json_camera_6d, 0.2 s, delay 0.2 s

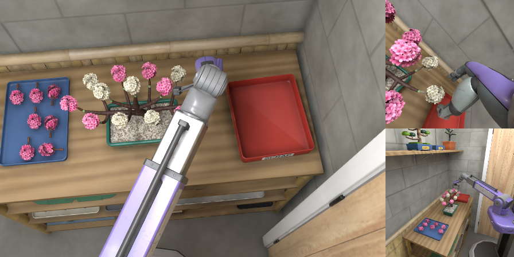R 37 -137 1172, 11 38 92, -10 -92 39, 70, tips 15 5 122, 24 90 123, 6 90 123, -9 31 78, -19 32 71. Base. Camera 2053, 0 -39 -92
{"arm": {"position": [0.037, -0.137, 1.172], "rotation": [-0.989, 0.135, 0.061, -0.101, -0.916, 0.388], "gripper": 0.070, "thumb": [0.015, 0.005, 0.122], "index": [0.024, 0.090, 0.123], "middle": [0.006, 0.090, 0.123], "ring": [-0.009, 0.031, 0.078], "little": [-0.019, 0.032, 0.071]}, "base": [0.000, 0.000, 0.000]}

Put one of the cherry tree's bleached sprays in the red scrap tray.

{"arm": {"position": [0.033, -0.117, 1.200], "rotation": [-0.989, 0.135, 0.061, -0.101, -0.916, 0.388], "gripper": 0.058, "thumb": [0.015, 0.011, 0.122], "index": [0.023, 0.083, 0.123], "middle": [0.006, 0.083, 0.123], "ring": [-0.009, 0.032, 0.077], "little": [-0.018, 0.032, 0.071]}, "base": [0.000, 0.000, 0.000]}
